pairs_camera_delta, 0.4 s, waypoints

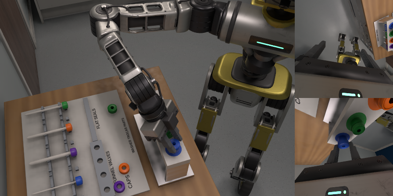R 76 127 853, 45 71 54, 45 -70 55, 32. L 416 -2 672, 0 62 79, -93 -29 23, 110. Base. Camera 910, 0 -62 -79

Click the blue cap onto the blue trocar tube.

R: position x=+0 y=-4 z=-5 rotation rx=-0.1 ry=-0.4 rz=-0.3 grip=-10 | L: position x=+1 y=-1 z=+0 | base forward=+0 left=+0 turn_left=+0.0
